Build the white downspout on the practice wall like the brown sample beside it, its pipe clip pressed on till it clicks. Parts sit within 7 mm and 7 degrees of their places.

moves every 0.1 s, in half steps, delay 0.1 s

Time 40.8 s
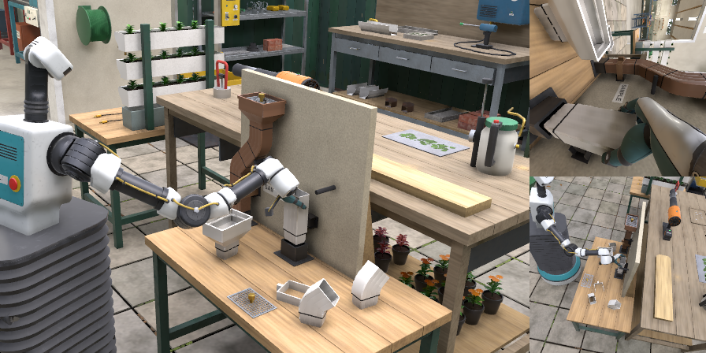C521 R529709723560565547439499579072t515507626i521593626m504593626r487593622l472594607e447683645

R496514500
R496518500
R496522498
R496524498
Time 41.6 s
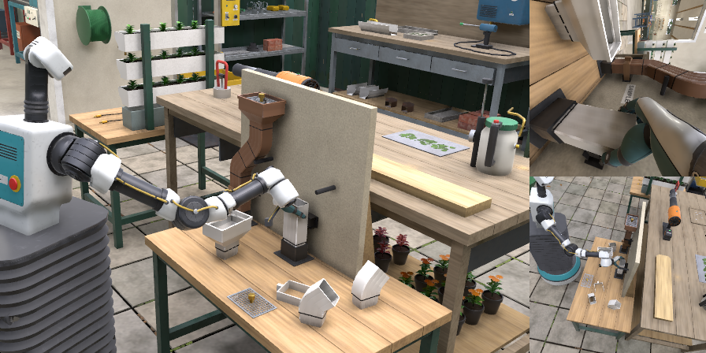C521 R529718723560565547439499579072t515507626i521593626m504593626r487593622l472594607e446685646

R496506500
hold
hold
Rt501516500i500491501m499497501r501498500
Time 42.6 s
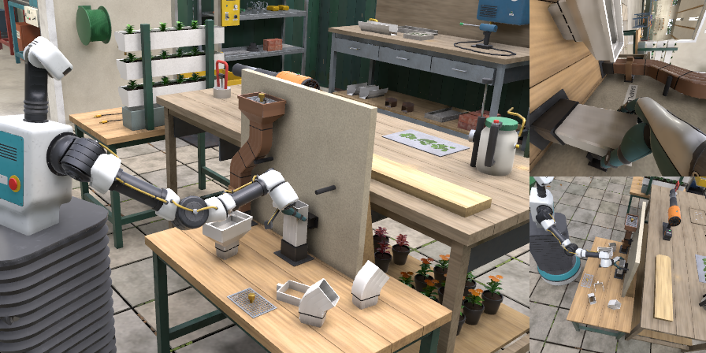C521 R529720723560565547439499579083t514500626i521599626m505596626r487596622l472596606e446685646

R486484488
R472468478t501498499i500499500m500500499r500498500l500499501
R459452468500502500500t500504501i500496501m500498500
R451448460498506504500t500505501m500499500r500501500l501500500
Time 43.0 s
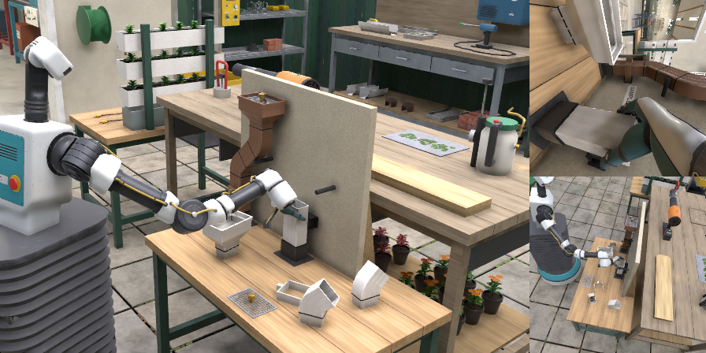C521 R527718721559565547439499579082t515501626i521598627m504597626r487596622l472597606e445687641

R454466449495516511500t500499500i500501500m500503500r500506500l500505498
R462488439492524518500t500495499i500504499m500506500r500507500l499506497
R476510432490530520500t500489497i500507498m500509500r500508500l499507496
R489522433490534520500t500490497r500506500
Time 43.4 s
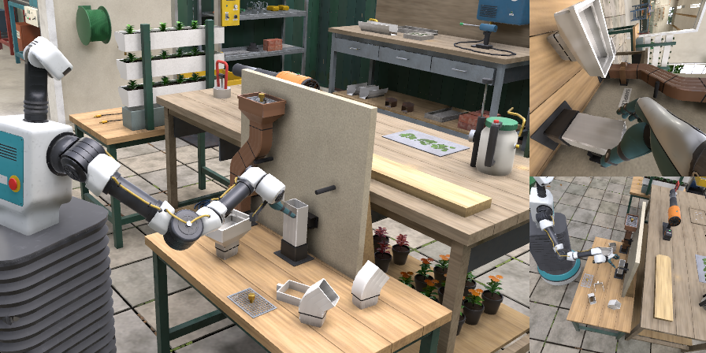C521 R519712711559570540447498585084t515500626i521599626m504599626r487601622l472598606e444688623

R499532435492536518500t500492498i500504499
R506536438493536517500t500495498
R510538439494536515500t500497499
R513540438496538516500
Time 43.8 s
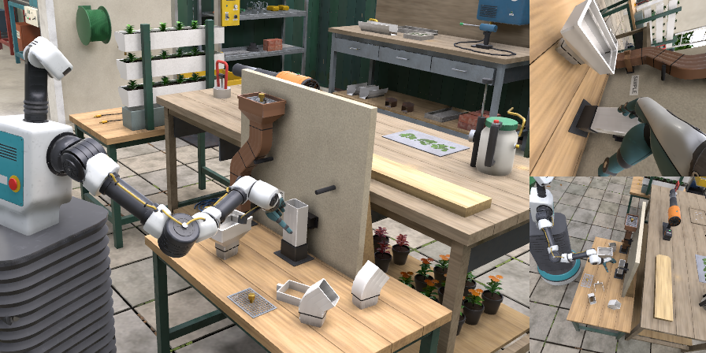C521 R518718698557579522468497595096t515490624i521604625m504605626r487607622l472600604e443685611

R513540436496540516500i500502499
R515540437496540514500
R513540438497538512500
R512542436497538512500
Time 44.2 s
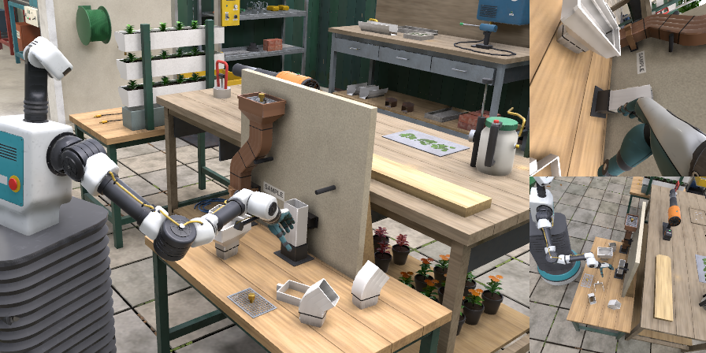C521 R521727685552585505494498600096t515489623i521602625m504605626r487607622l472600604e441684605

R510540435499538513500
R510540435500540511500
R508540434500540511500
R506538438501540509500
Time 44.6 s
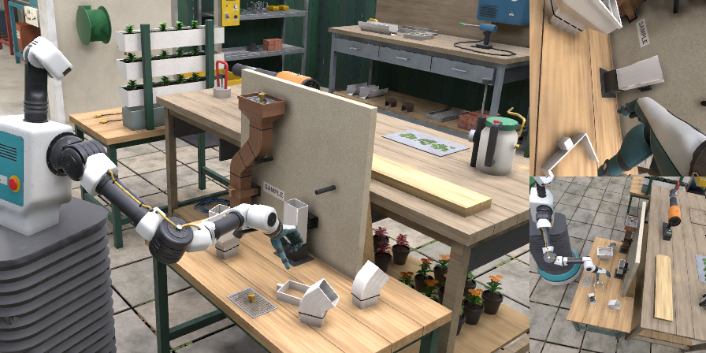C521 R524736672544589491520500598096t515489623i521602626m504605626r487607622l472600604e439683600

R503532451503536508500
R500526468504530506500
R498516480503520503500
R498508488501512503500
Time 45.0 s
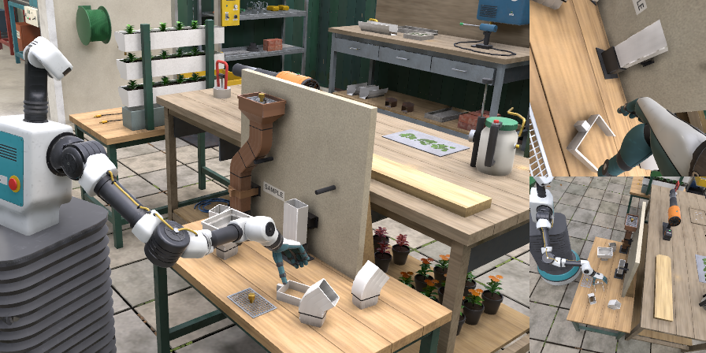C521 R525743663536592484541500591096t515489623i521602626m504605626r487607622l472601604e437685598

R498502495502506501500
hold
R496496498500502500500
R496496498
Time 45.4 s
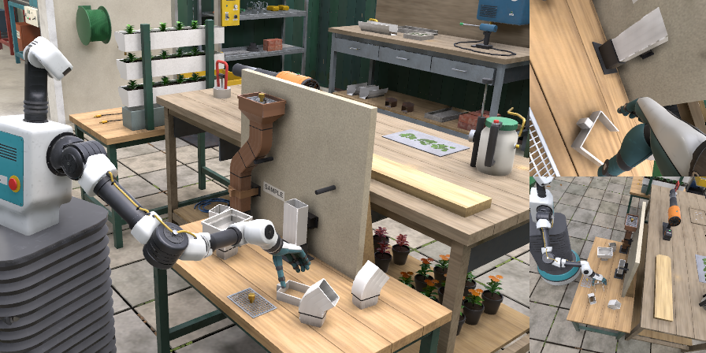C521 R525745661533593482548499588096t515489623i521602626m504605626r487607622l472601604e436686598

hold
hold
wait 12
R496516498
R494536498
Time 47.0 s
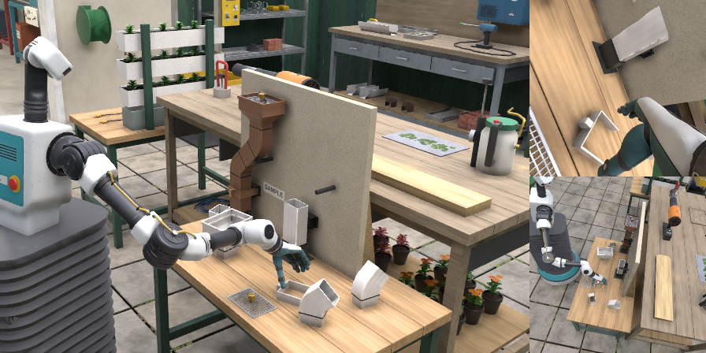C521 R525745661533593482549500587096t515489623i521602625m504605626r487607622l472601604e436686598

R494550498
R497546501t500504501i500499500m500496499r500495500l500499500
R497538501t500509503i501500500m500500499
R498530499t500503502i500501500m500497500
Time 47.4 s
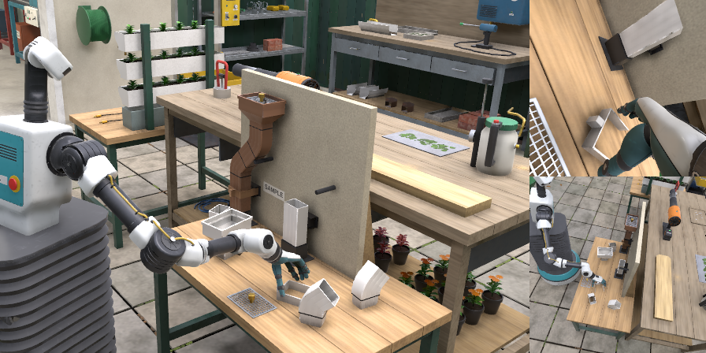C521 R525754660533593482549500587096t515489623i521601626m504604626r487605622l472601604e433693603

R496516498
Rt501501500i500504499m500499500r500497500l499501500
Rt501509502i500499500m500499500
Rt501508502m500499500r500497500
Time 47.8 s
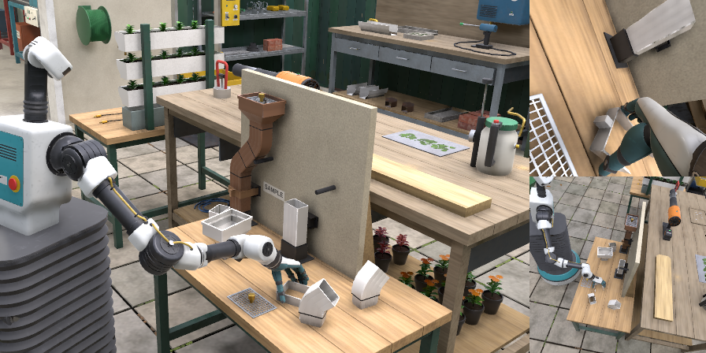C521 R525759660533593482549500587095t514492624i521602625m504602625r487601622l473597606e432695605

Ri500497501m500498500r500498500
R498494499t501508501
R498482499
R498466499t501507501
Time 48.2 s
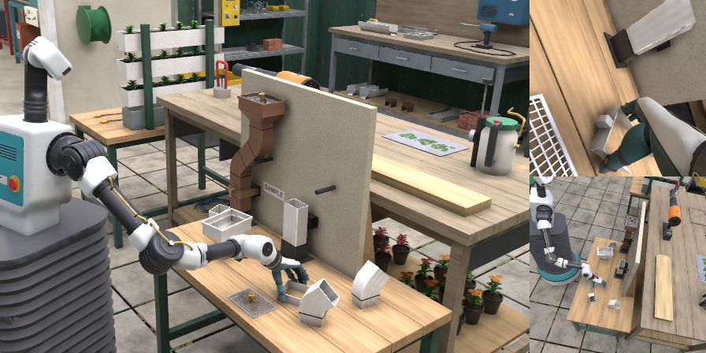C521 R525758660533593482549500587089t515497625i521602626m504600625r487598622l472598606e432695605

R498448499i500495501m500499500r500499500l500499501
R498438499t499505500i500494501m500498500
R498436499t499507501m500497500r500499500
R496442498t500509501i500495501m500497500r500498500l500499500
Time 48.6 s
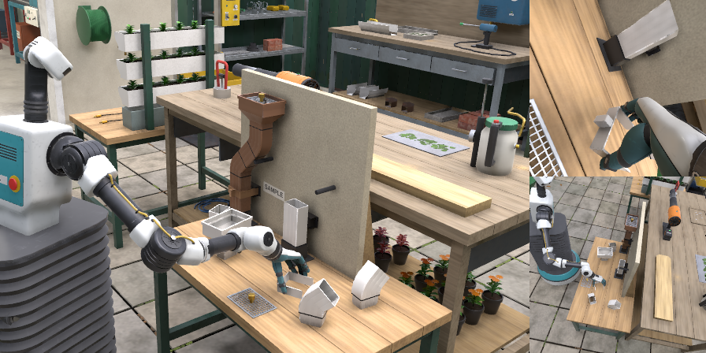C521 R525749660533593482549500587084t515499625i521598626m504599625r487597622l472596607e434690601

R496462498t501510501i500494501m500497500r500497500
Rt501511500i500493501m500497500
Rt501512500i500492501
Rt500514500i500492501m500496500r500497500l499502499
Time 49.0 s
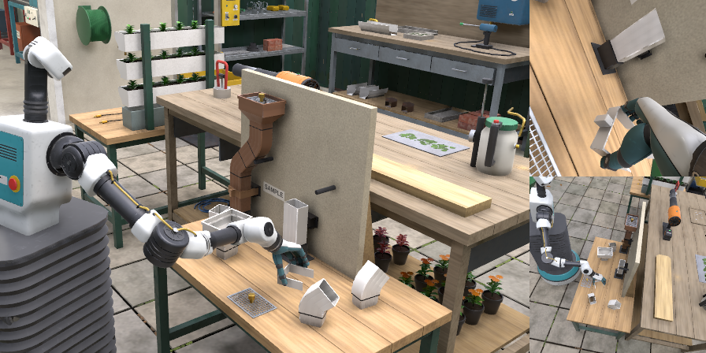C521 R525743660533593482549500587081t515501625i521597626m504596625r487596622l473592608e437684597

Rt500517500i500491501m500495500l499501500
R491498507497492501500t500518500m500495500r500497500
R482500518495476502500t500520500i499491501m500495500r500496500
R470502531493464501500
R461502542495460502500t500522500i500490501m500494500
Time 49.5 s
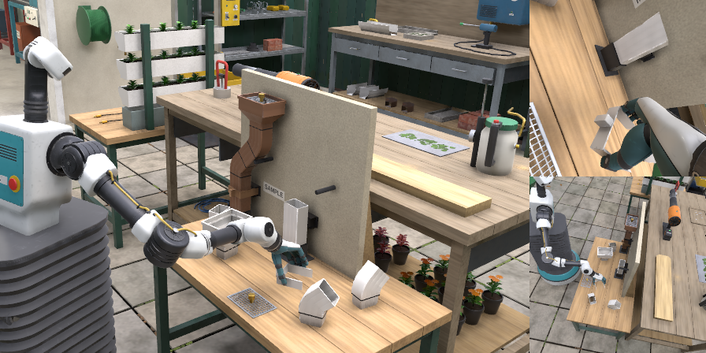C521 R524744661533593482546501589079t515501625i521595626m504595625r487595621l472593608e437684597

R453502550497458503500t500523499i500489501r501495501
R448502552496458505500t500525499i500488501
R446502551498458504500
R446502551498458504500t500527499i500487501m500493500r500496500
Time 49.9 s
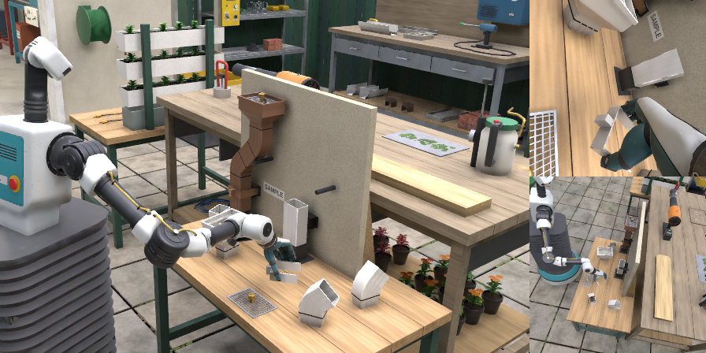C521 R515745671536593489516506599079t515502625i521595626m504595625r488595622l472593608e437686599

R446502547500458504500
R446500547500458504500t500529498i500486501m500492500
R447500543501458503500
R447500543504458502500r500495501
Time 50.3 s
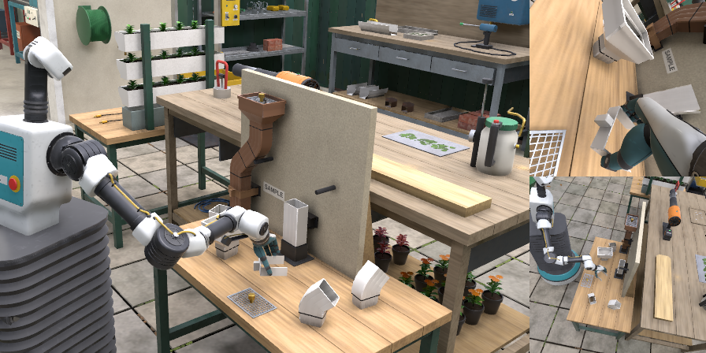C521 R506747680535593497491506599078t515502625i521595626m504595625r487595621l472593608e436689603

R446500541504458502500
R449498535504458502500
R457498530504460502500
R468496519504464502500
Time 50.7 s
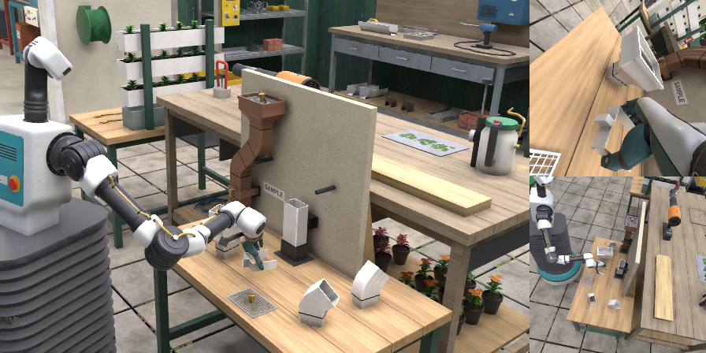C521 R495747689533594510460504592078t515502625i521595626m504595625r487595622l472593608e436693607

R479496513502472501500
R487496505502482501500
R492496503500490500500
hold
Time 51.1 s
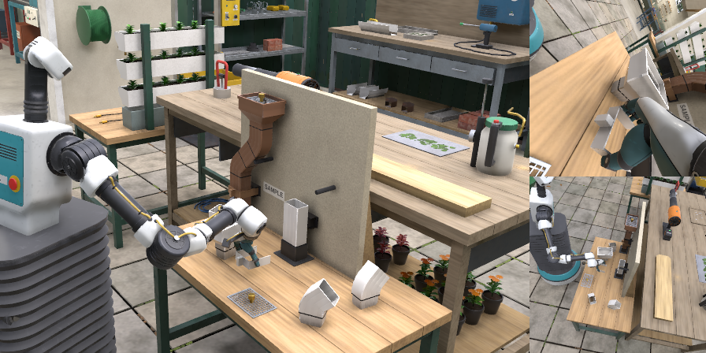C521 R491747693530594518443502582078t515502625i521595626m504595625r487595622l472593608e436694610

hold
R498496499500500500500
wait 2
Rt499528498r501495500
hold
R497496501
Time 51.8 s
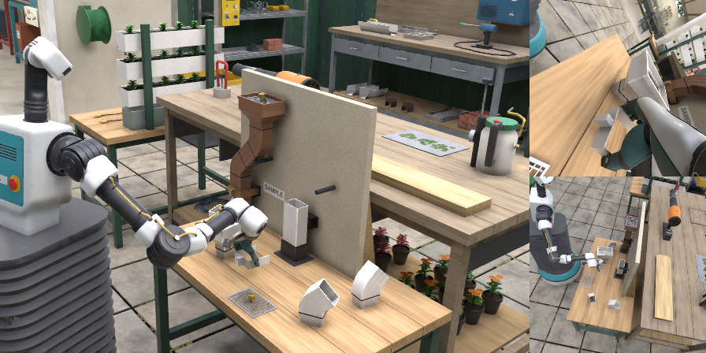C521 R490747693529594519441502581078t515502625i521595626m504595625r487595622l472593608e436694610

hold
hold
hold
R498512499503500499500
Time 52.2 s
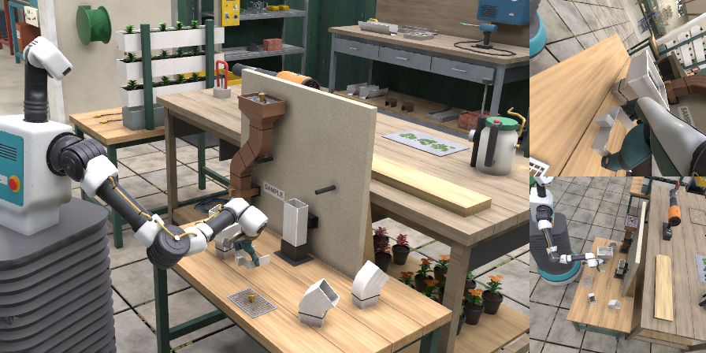C521 R490747693529594519441502581078t514502625i521595626m504595625r488595621l472593608e436694611

R496526498503498497500
R496538498
R498534499
R498528499
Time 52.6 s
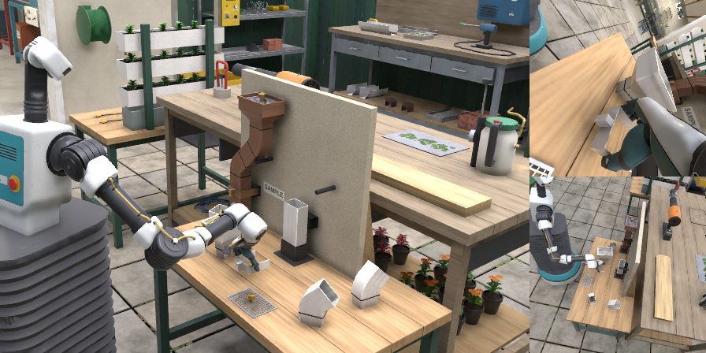C521 R490752693530593520440502580078t514502625i521595626m504595625r488595621l472593608e434696612

R497524501
R498516499
R498510499
R498504499
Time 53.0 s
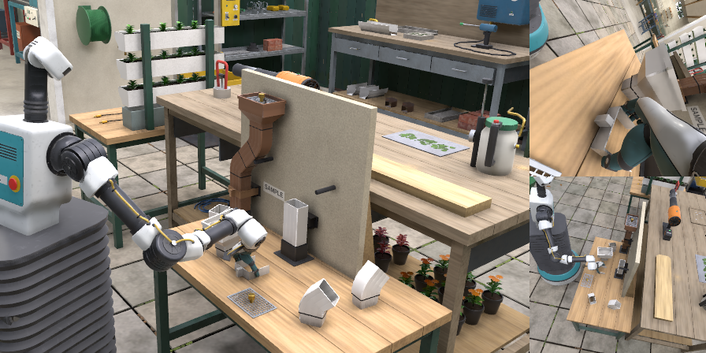C521 R490758693530593520440502580078t514502625i521595626m504595625r488595621l472593608e433699614

R498502499
hold
Rt501528498i499487501r500494501
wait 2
Rt501521500i500490501m501494500r500496500
Rt500507500i500497500m500498500r500499500
Rt500499500i500501500m500501500r500501500l500501500
Rt500497500i500503500m500503500r500503500l500503499
Rt500495500i500503501m500505500r500505500l500505498
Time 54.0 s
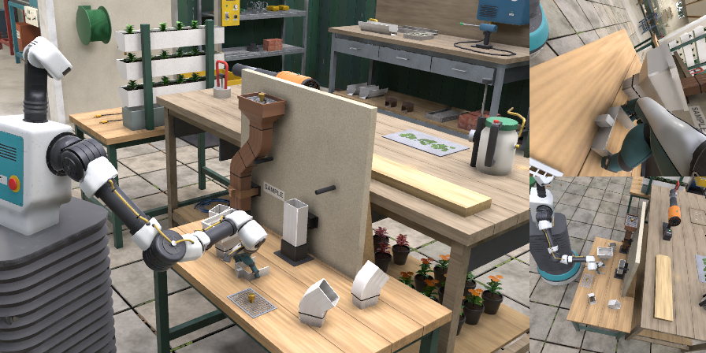C521 R490759693530593520440502580080t514501624i521596625m504596625r487596621l472593608e432699615

Rt501489499i500509499m500510500r500509500l500509496
Rt501491499i500509498m500506500r500506500l500508496
Ri500507497
Ri501500500
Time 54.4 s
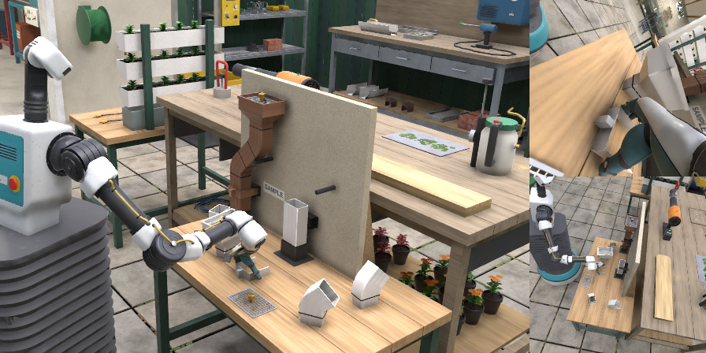C521 R490759693530593520441502580096t514490624i521605624m504605625r487604622l472601604e432699615

Ri500498501
R498492499
R496474498
R496454500500502500500
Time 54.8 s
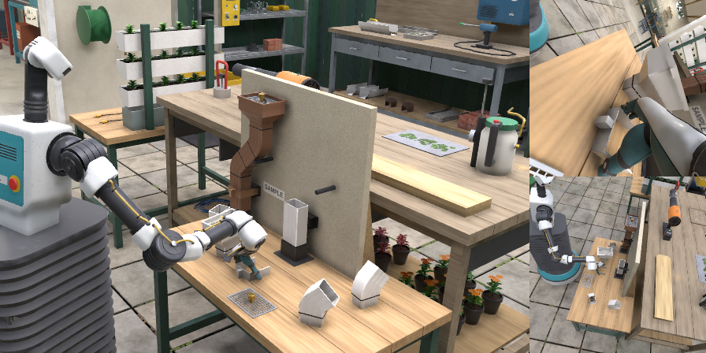C521 R490759693530593520441502580096t515489623i521604625m504605625r487604622l472603603e432699615

R497444501499510502500
R498450504500520504500t500499500i500501500m500501500r500502500l500501499
R500466504499532508500
R499480508500542511500
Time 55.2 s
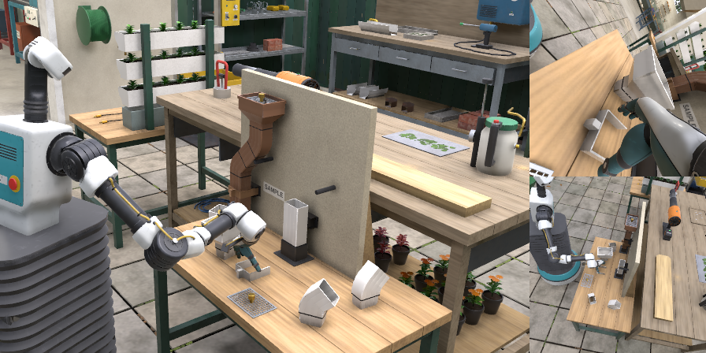C521 R490750693530594518446501584096t515489623i521605625m504605625r487605622l472603603e434696610

R500488511500546511500
R499490513502548510500
R499490513504548510500
R497490512506548511500
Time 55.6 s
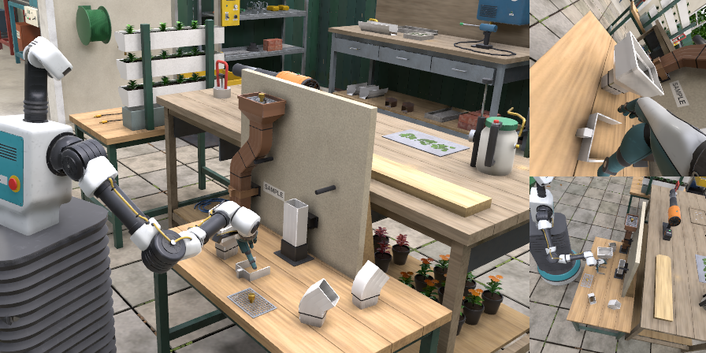C521 R491748695528596510472498596096t515488623i521604625m504605625r487607622l473601604e433697609

R498490510506548511500
R499490508507548509500
R499490508509548510500
R497490507509548510500
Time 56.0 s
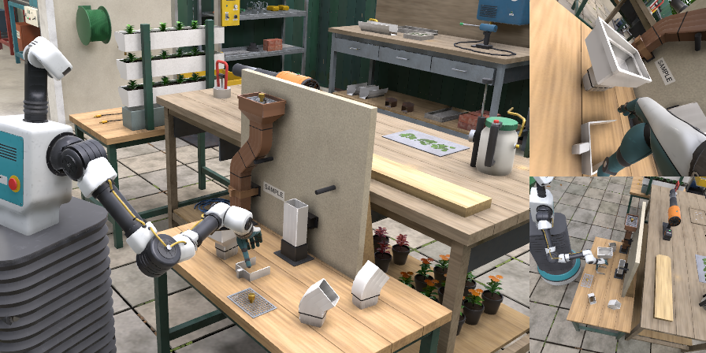C521 R490747697522597505505493600096t515488623i521604625m504605625r487607622l473601604e429700609

R498490506511548511500
R497490503511548509500
R497490501511546509500
R497488501512546507500
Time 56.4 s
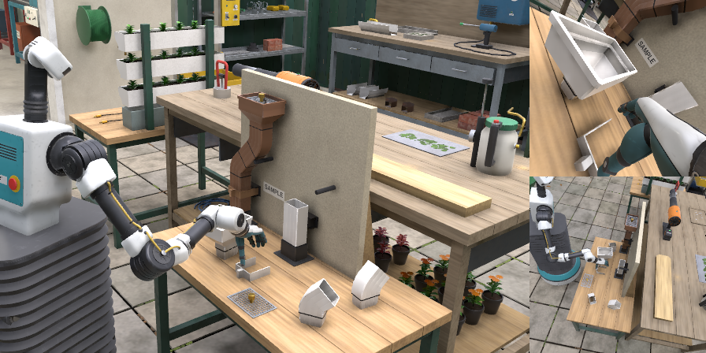C521 R490746698517598506537488592096t515488623i521604625m504605625r487607622l473601604e424704610

R496488500514546508500
R494490500514548508500
R494490498516546509500
R494490498517546507500
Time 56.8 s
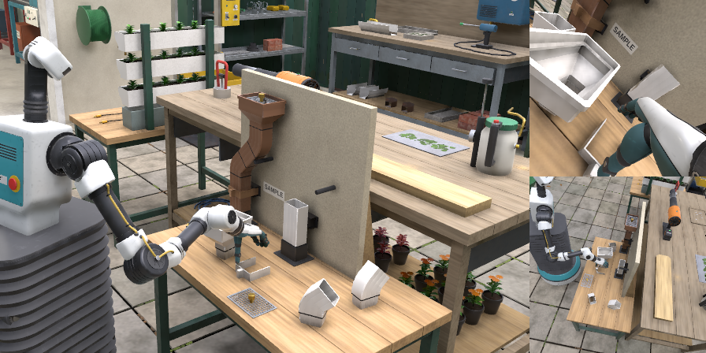C521 R490744698514599510564484575096t515488623i521604625m504605625r487607622l473601604e420708611

R495490496517546507500
R493492495517546507500
R494490493517546505500
R492492492517546505500
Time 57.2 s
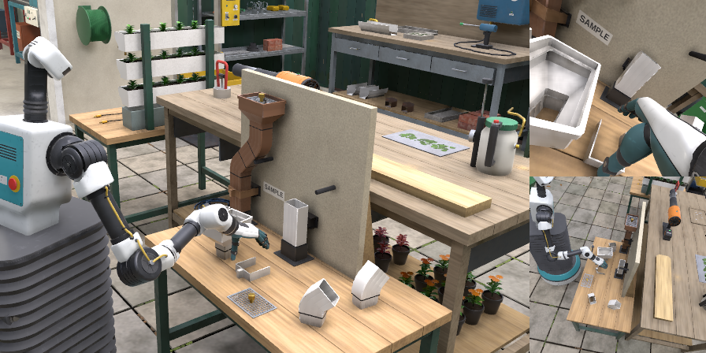C521 R489743698512598517585481549096t515488623i521604625m504605625r487607622l473601604e414712613

R493492491517546505500
R493492491518546503500
R494492489518546503500
R492494488519546501500
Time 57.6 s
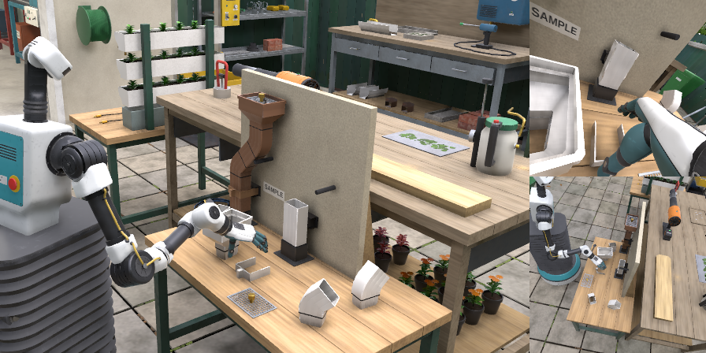C521 R488742696516596524596480518096t515488623i521604625m504605625r487607622l473601604e409715616

R493496486519546501500
R493498486519544501500
R494498484519544501500
R494500484520546499500
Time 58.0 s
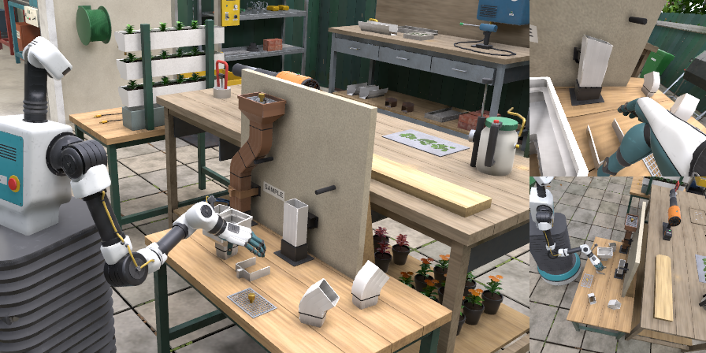C521 R488741694523593530597481485096t515488623i521604625m504605625r487607622l473601604e403718620

R491500485520546499500
R490502487520546499500
R489502489520544499500
R489504489519544497500
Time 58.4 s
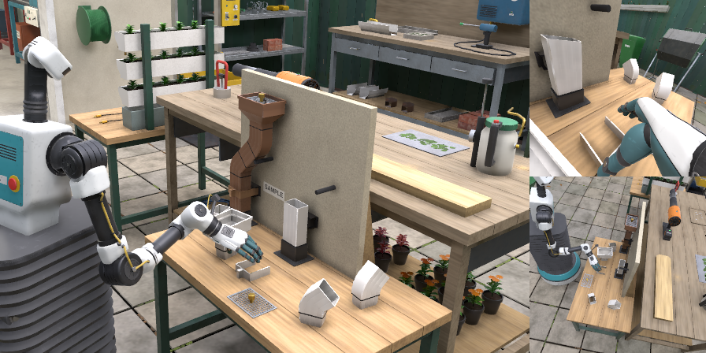C521 R487742691533588534588485454096t515488623i521604625m504605625r487607622l473601604e399720625

R489506491519546497500
R488506493519544497500
R488504497519540497500
R492502499514534497500
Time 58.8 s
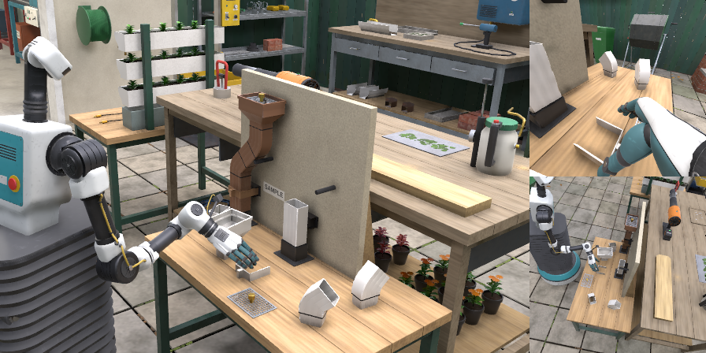C521 R485743689544583534570492429096t515488623i521604625m504605625r487607622l473601604e395722631

R494500500510524498500
R496498498505514498500
R496498498503506499500
hold
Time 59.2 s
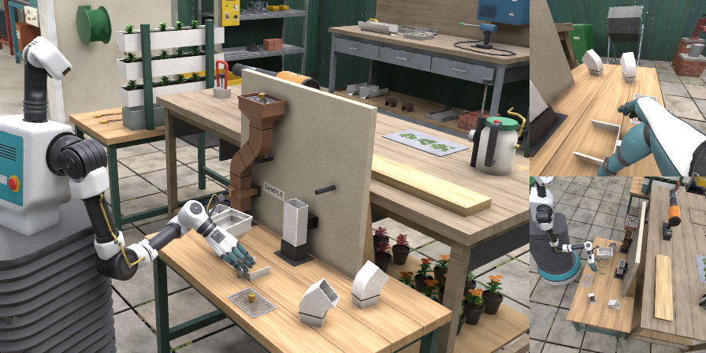C521 R485744689552580531556497417096t515488623i521604625m504605625r487607622l473601604e393722636

hold
hold
R499516497
R498536495502500501500
R499550493
